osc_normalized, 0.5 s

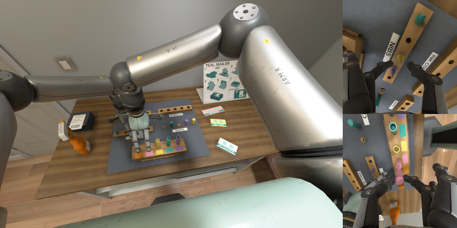R 434 62 217, -4 1 -100, -100 5 4, 13, tips 0 -17 144, 23 78 145, 0 13 146, -23 77 145. L 579 153 81, -6 -2 -100, 94 35 -6, 30, tips 0 25 145, 23 -98 133, 0 -23 146, -23 -100 132. Base. Camera 132 -12 713, 62 -11 -78, -17 -98 0

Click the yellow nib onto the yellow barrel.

[0.001, -0.004, -0.014, -0.020, 0.012, 0.000, 1.00, 0.000, 0.000, 0.000, 0.000, 0.000, 0.000, 0.000, 0.000, 0.000, 0.000, 0.000, 0.000, -0.001, 0.005, -0.036, 0.000, 0.000, 0.000, 0.62, 0.000, -0.017, 0.001, 0.000, 0.000, 0.000, 0.000, 0.022, 0.000, 0.000, 0.000, 0.000, 0.000, 0.000, 0.000]
